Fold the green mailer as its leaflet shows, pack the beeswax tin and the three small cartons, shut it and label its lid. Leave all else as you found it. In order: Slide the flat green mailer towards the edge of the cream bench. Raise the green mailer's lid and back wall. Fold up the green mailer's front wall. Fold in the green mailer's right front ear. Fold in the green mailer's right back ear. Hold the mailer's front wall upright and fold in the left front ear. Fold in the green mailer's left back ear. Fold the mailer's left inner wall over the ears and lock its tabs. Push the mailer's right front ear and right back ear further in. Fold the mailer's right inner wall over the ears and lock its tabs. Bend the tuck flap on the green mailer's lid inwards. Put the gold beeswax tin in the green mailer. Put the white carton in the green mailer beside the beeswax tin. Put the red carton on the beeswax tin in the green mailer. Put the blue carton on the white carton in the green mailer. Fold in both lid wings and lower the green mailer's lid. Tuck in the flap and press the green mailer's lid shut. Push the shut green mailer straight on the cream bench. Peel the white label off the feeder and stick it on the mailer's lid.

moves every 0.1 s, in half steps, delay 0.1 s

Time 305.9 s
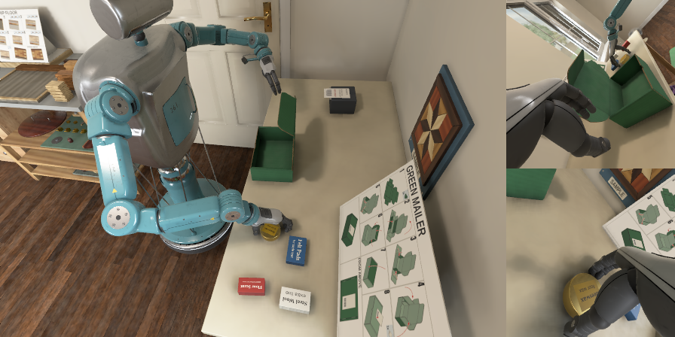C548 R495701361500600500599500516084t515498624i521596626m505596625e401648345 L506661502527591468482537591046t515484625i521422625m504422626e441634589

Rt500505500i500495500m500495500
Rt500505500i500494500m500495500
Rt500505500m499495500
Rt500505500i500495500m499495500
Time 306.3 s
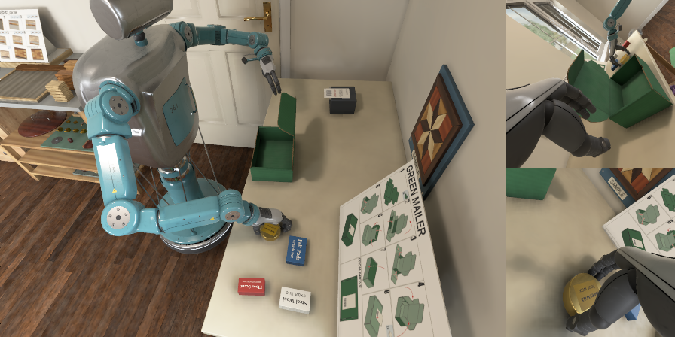C548 R495701361500600500599500516071t515504624i521590625m505590625e400648345 L506661502527591468482537591046t515484625i521422625m504422626e441634589

Rt500505500i500494500m500495500
Rt500505500i500494500m500495500
Rt501500500i500499500m500499500
Rt501510500i499494500m500498499
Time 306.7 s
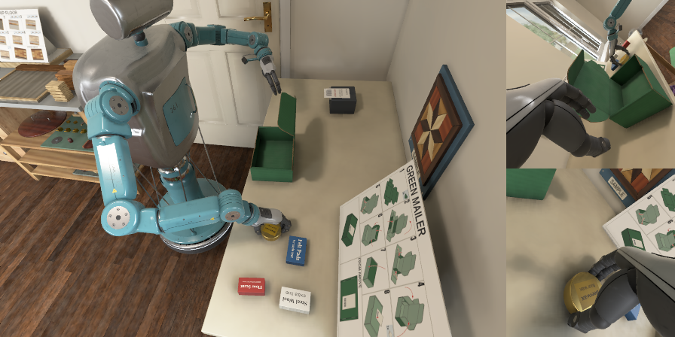C548 R495701361500600500599500516064t515507624i521586625m504586626e400648345 L506661502527591468482537591046t515484625i521422625m504422626e441634589

Rt501521499i499488500m500495499
R500496500t501529496i499482499m500491499
R500478500
R500458500i500481498m500490499
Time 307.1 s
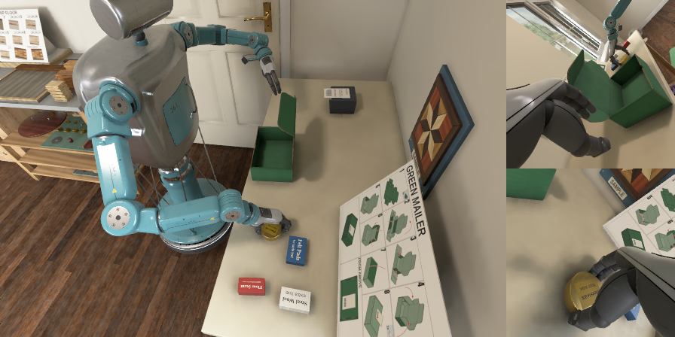C548 R495700361500600500599500516061t515510625i521586626m504586625e400647345 L506661502527591468482537591046t515484625i521422625m504422626e441634589

R500448500
R500450500
R500468500
hold
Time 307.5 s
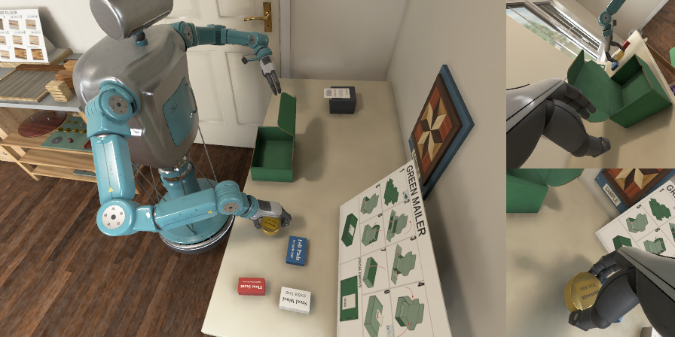C548 R495690361500600500599500516061t515510624i522585625m504585625e401644343 L506661502527591468482537591046t515484625i521422625m504422626e441634589

hold
hold
R499460509
R494426523500502500500
R484436551500508500500
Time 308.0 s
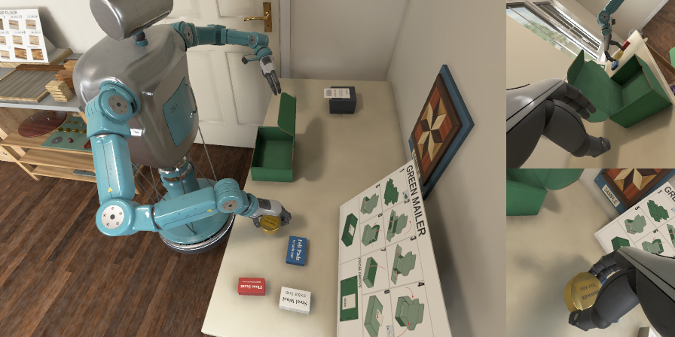C548 R495684362500600500599500516061t515510624i522585625m504585625e401641341 L506661502527591468482537591046t515484625i521422625m504422626e441634589

R474470579501512502500
R470492595501514502500
R473498598500514500500
R480498598500514500500
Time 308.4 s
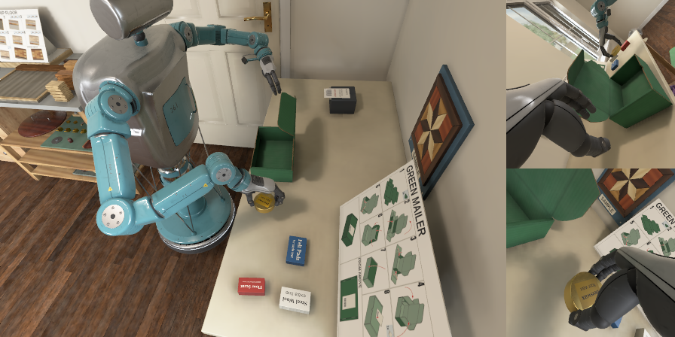C548 R489678379499600500600501507061t515510624i522585625m504585625e403646344 L506661502527591468482537591046t515484625i521422625m504422626e441634589

R489498600500512500500
R504500601500510500500
R516502602500510500500
R520502600500508500500
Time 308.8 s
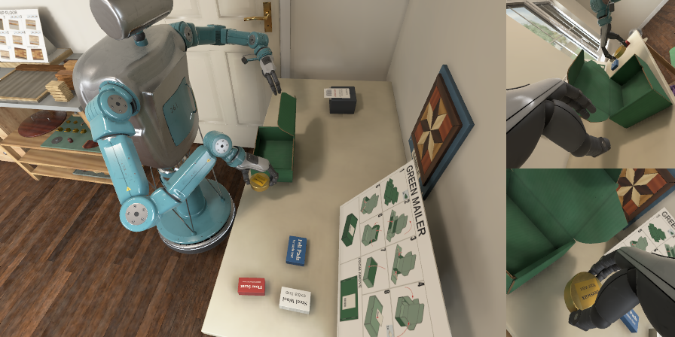C548 R488678400500600500600500498061t515510624i522585625m504585625e415655356 L506661502527591468482537591046t515484625i521422625m504422626e441634589

R520500600500508500500e568524573
R522500600500508500500e565518576
R522500600500508500500e561514582
R522500600502508499500e555512586
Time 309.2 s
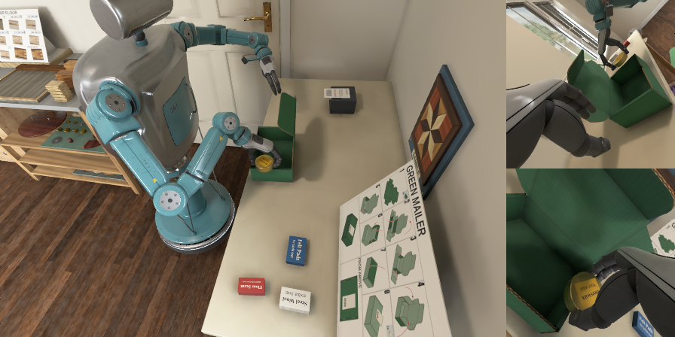C548 R493679421499600500600500492061t515510624i522585625m504585625e429659373 L506661502527591469482537591046t515484625i521422625m504422626e441634589

R522500598502510499500e550506587
R522502598500510500500e544500589
R520502600500508500500e540494590
R520500600500508500500
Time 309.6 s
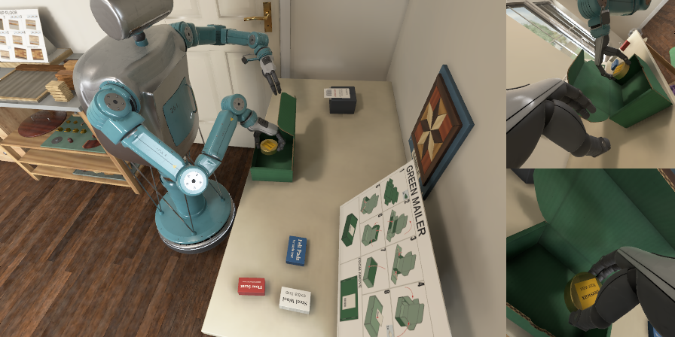C548 R498679442499600500599501485061t515510624i522585625m504585625e439659392 L506661502527591468482537591046t515484625i521422625m504422626e441634589

R520500592500508500500e533482580
R511500557e522482545
R504500520501502498500
hold
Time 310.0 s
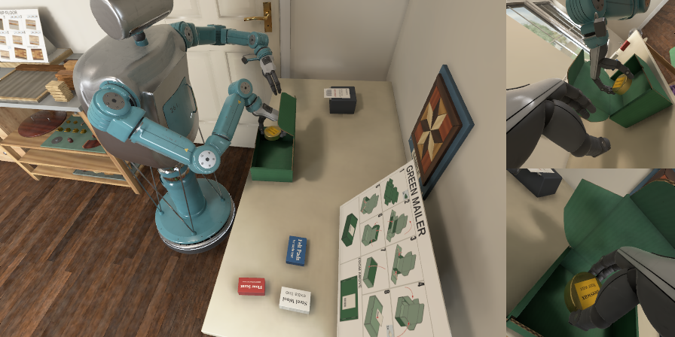C548 R501679458499600499598501480061t515510624i522585625m504585625e444656403 L506661502527591468482537591046t515484625i521422625m504422626e441634589

hold
R512530498500492500500
R522562497500486500500
R518580497500488500500
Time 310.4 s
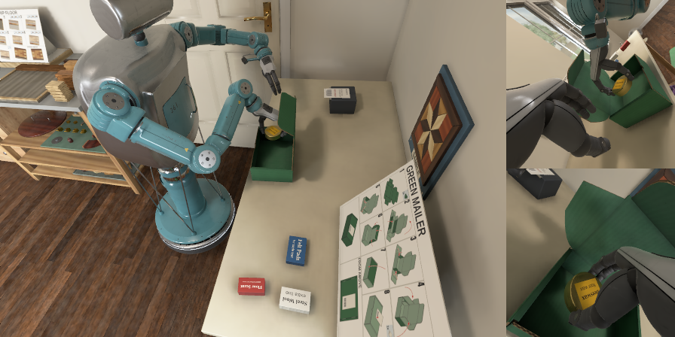C548 R503683458500600500599500484061t515510624i522585625m504585625e442658401 L506661502527591468482537591046t515484625i521422625m504422626e441634589

R506578498
R500566500
R500548500t502521498i499486499m501493499
R500526500t500507500i500495500m500497500
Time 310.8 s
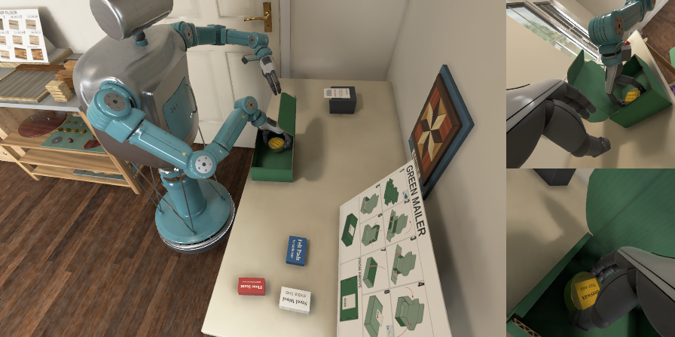C548 R504698458500600500599500487061t515510624i522585625m504585625e438662401 L506661502527591468482537591046t515484625i521422625m504422626e441634589

Rt500499500i500501500m500501500
Rt500499500
Rt500499500i500502500m500502500
Rt500498500i500502500m500503500
Rt500494500i500506500m500506500
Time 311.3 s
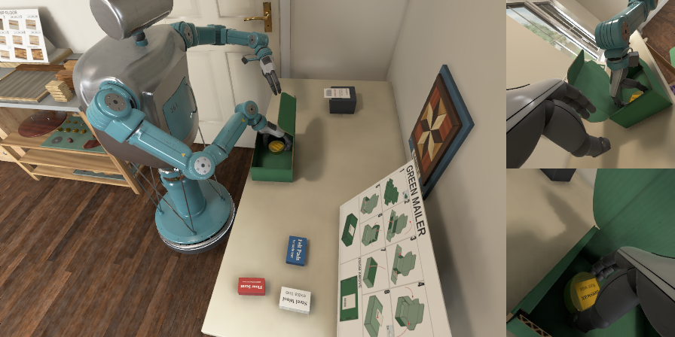C548 R504700458500600500599500487066t515507625i522588625m504588625e438662401 L506661502527591468482537591046t515484625i521422625m504422626e441634589

Rt500491500i500508500m500507500
Rt500493500i500505500
Rt500497500
R500494500i499500500
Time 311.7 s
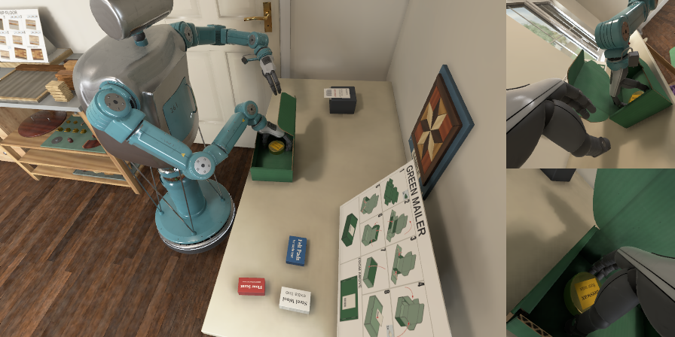C548 R504700458500600500599500487081t515499625i522594626m504594626e438662401 L506661502527591468482537591046t515484625i521422625m504422626e441634589

R500458500e515484495
R498420501e526474496
R488402502e527474500
R475408495t500496500i500504500m500504500e521478500
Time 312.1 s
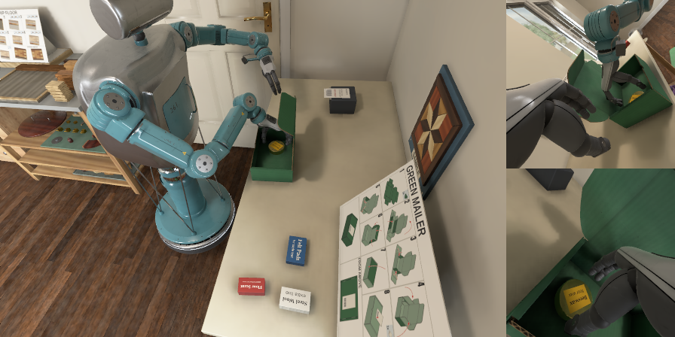C548 R503687458500600500599500487080t515499625i521594625m504594625e442658400 L506661502527591468482537591046t515484625i521422625m504422626e441634589

R476440457492502502500t500491499i500508500m500509500e508486472
R483476415487502504500t501491499i500506500m500509500e496494445
R487496395485502505500i500505499e487498429
R486498393484502503500e481496424
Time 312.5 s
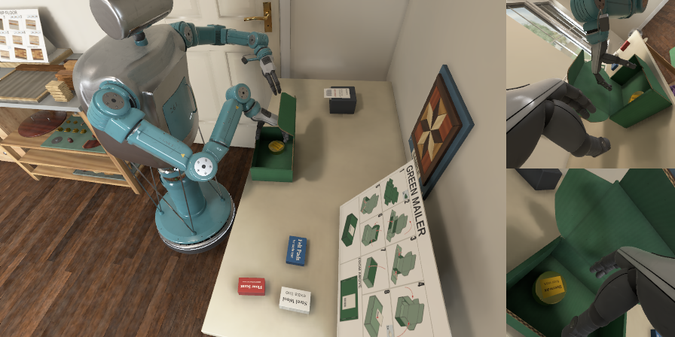C548 R499679443498600493599501486096t515490624i521602625m504603626e441657390 L506661502527591468482537591046t515484625i521422625m504422626e441634589

R486498393484502503500
R486498391484502503500
R488498391484502503500
R488498393484502503500
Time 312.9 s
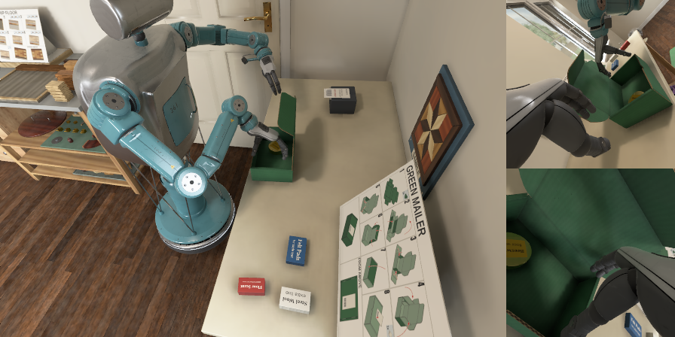C548 R496678420497598482599500485096t516490624i521604625m504604626e435655374 L506661502527591468482537591046t515484625i521422625m504422626e441634589

R488498393484504503500
R486498393482504503500e464474431
R490498392484502503500
R495500393487502504500
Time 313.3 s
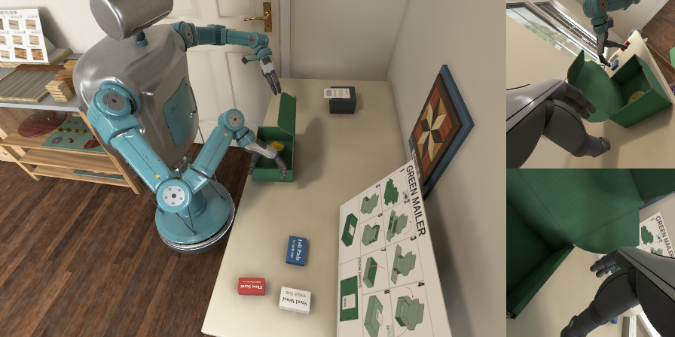C548 R493678396495595471599500483096t516490624i521604625m504604626e427650360 L506661502527591468482537591046t515484625i521422625m504422626e441634589

R503502393490502503500
R513504392
R519504392
R524506392500502500500
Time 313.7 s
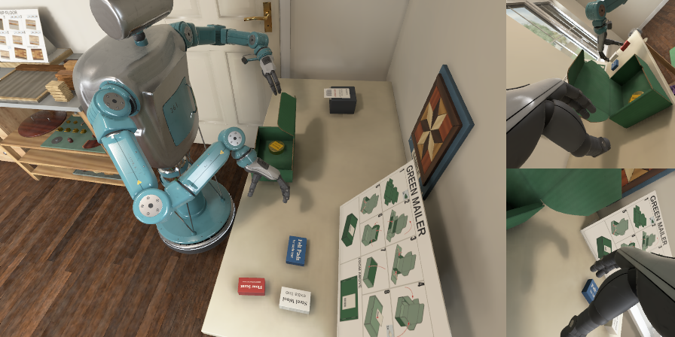C548 R495678373493594467598501482096t516490624i521604625m504604626e417645349 L506661502527591468482537591046t515484625i521422625m504422626e441634589

R526506392
R526506392e477470472
R526504392499502498500
R526504392
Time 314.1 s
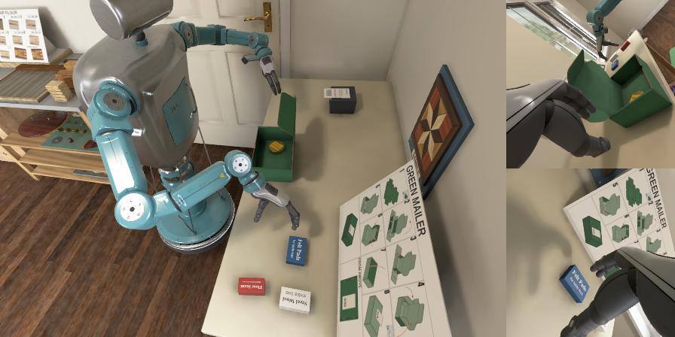C548 R500679350492594467598501481096t516490624i521604625m504604626e412639344 L506661502527591468482537591046t515484625i521422625m504422626e441634589

R524506392
R524506392
R526504392
R526504392499502498500
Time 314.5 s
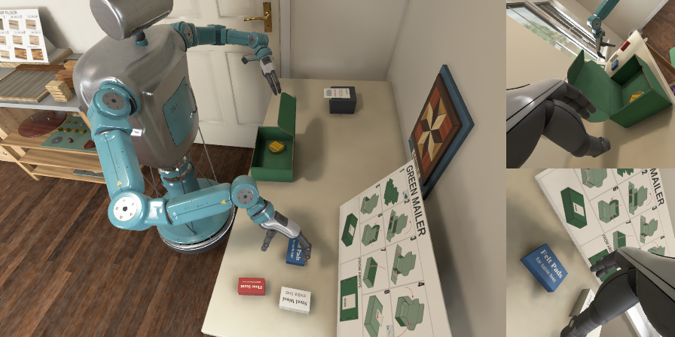C548 R505681327492594467598501480096t516490624i521604625m504604626e413636342 L506661502527591468482537591046t515484625i521422625m504422626e441634589

R524504392
R522506401
R515504439498500501500
R506502479
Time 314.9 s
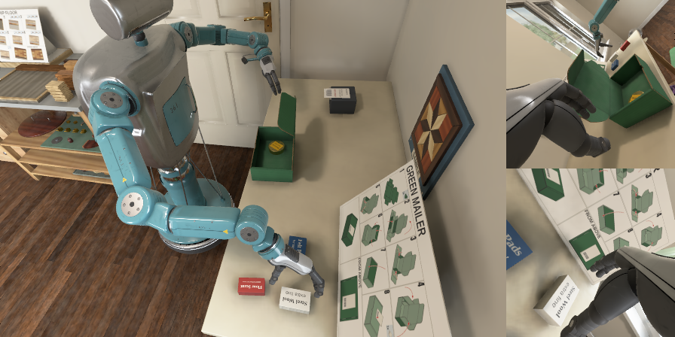C548 R510682307492594467598501479096t516490624i521604625m504604626e420634344 L506661502527591468482537591046t515484625i521422625m504422626e441634589

R502500499
hold
R501506502
R500534500
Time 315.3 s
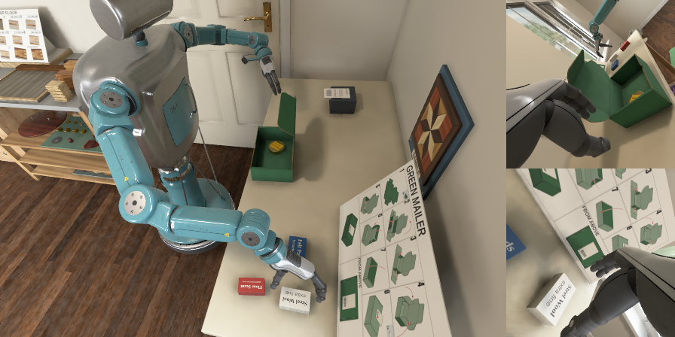C548 R510682307492594467598501479096t516490624i521604625m504604626e420634344 L506661502527591468482537591046t515484625i521422625m504422626e441634589

R500562500
R500568500
R499556498
R498548501
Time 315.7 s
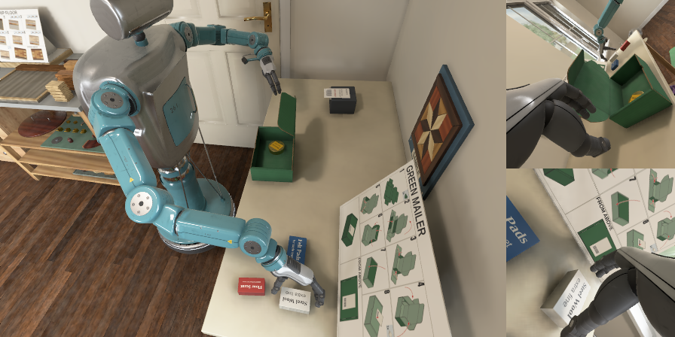C548 R510694307492594467598501479096t516490624i521604625m504604626e422638348 L506661502527591468482537591046t515484625i521422625m504422626e441634589

R498544501
R500528500
hold
hold
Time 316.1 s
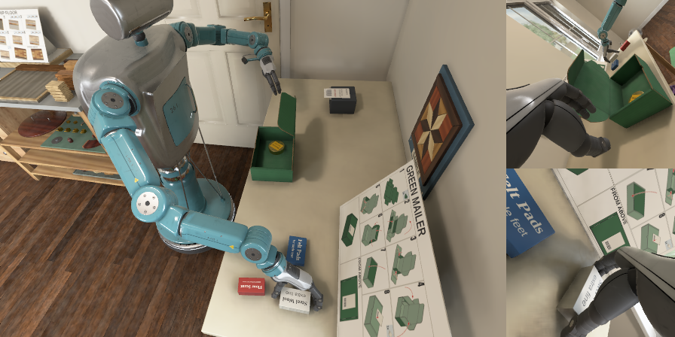C548 R510700307492594467598501479096t516490624i521604625m504604626e423640349 L506661502527591468482537591046t515484625i521422625m504422626e441634589

Rt500505501i500495501m500498500
Rt500507501i500492501m500496500
hold
Rt499505500i500495500m500496500
Rt499504500i500496500m500496500
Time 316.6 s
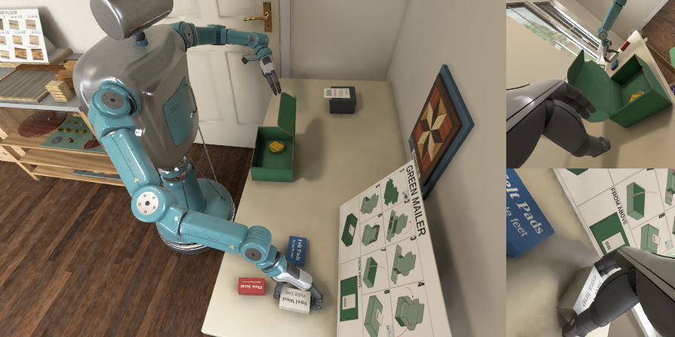C548 R510700307492594467598501479087t516496625i521596626m504600626e423640349 L506661502527591468482537591046t515484625i521422625m504422626e441634589

Rt499504500i500496500m500496500
Rt500504500i500496500m500495500
Rt500504500i500496500m500495500
Rt500499500i500501500m500495500
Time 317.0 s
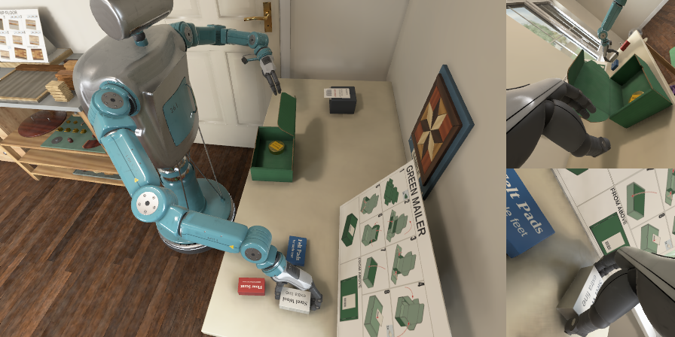C548 R510700307492594467598501479079t515500625i521592625m504595625e423640349 L506661502527591468482537591046t515484625i521422625m504422626e441634589

Rm500495500
Rm500495500
Rt500506501i500497501m500499500
Rt501518501i500490501m500497500
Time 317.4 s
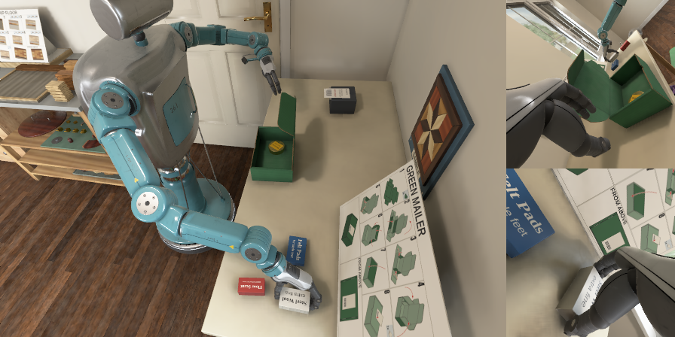C548 R510700307492594467598501479080t515498624i521594626m504591626e423640349 L506661502527591468482537591046t515484625i521422625m504422626e441634589

Rt501528499i500483500m500494499
R500496500t501528499i500483500m500491499
R500478500i499482500
R500458500
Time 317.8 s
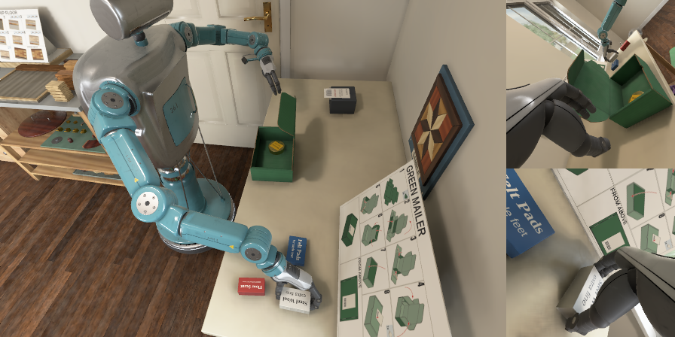C548 R510700307492594467598501479075t515502625i521591626m504592625e422640349 L506661502527591468482537591046t515484625i521422625m504422626e441634589

R500448500e490476482
R500450500
R500468500
hold
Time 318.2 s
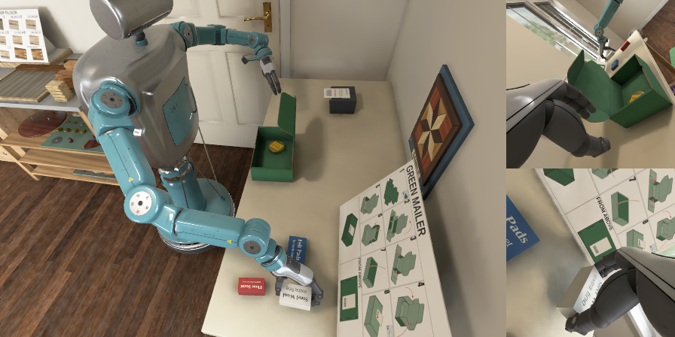C548 R510690307492594466598501479075t515502625i521591626m504592625e420636346 L506661502527591468482537591046t515484625i521422625m504422626e441634589

R502498499
hold
R499492502
R497460511
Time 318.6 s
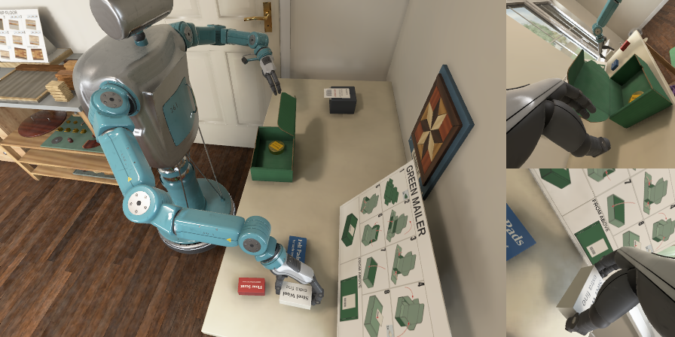C548 R510689307492594467598501479075t515502625i521591626m504592625e420636346 L506661502527591468482537591046t515484625i521422625m504422626e441634589

R494428527
R487440560
R478474592500498500500
R474494608
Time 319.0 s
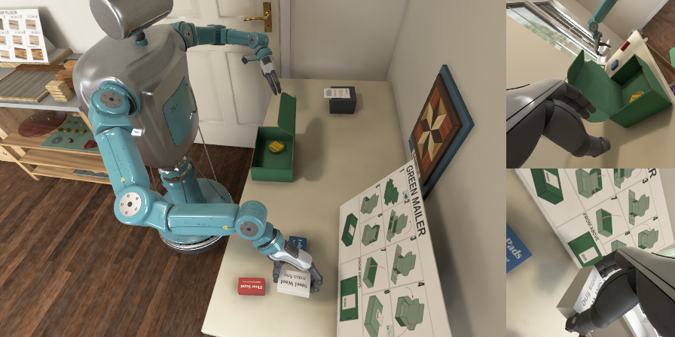C548 R508678316493594466598500480075t515502625i521591626m503592625e414634342 L506661502527591468482537591046t515484625i521422625m504422626e441634589

R475498610
R477500609
R475502610
R475502610502498501500e507514508
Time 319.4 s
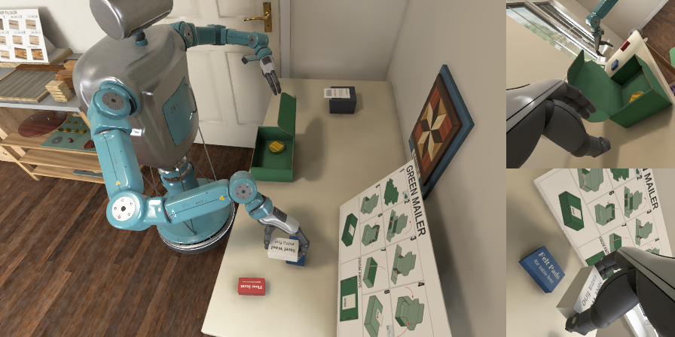C548 R503677339493594466598500480075t515502625i521591626m503592625e412638343 L506661502527591468482537591046t515484625i521422625m504422626e441634589

R475502610e514514512
R477500609501498502500
R478500611
R475500610
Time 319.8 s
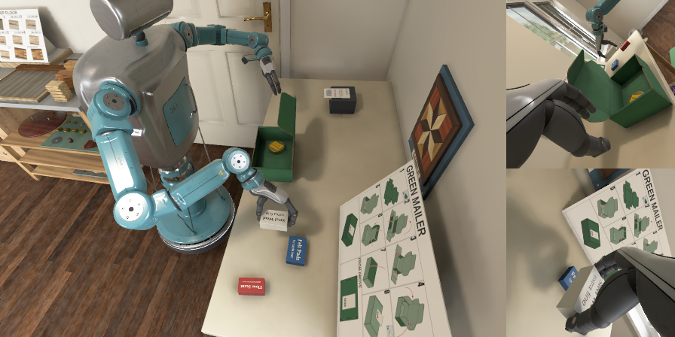C548 R497677363494594466598500482075t515502625i521591626m503592625e415642346 L506661502527591468482537591046t515484625i521422625m504422626e441634589

R477500609500496500500
R481500610500480500500
R487500607501464502500
R495502594501448502500e514502510
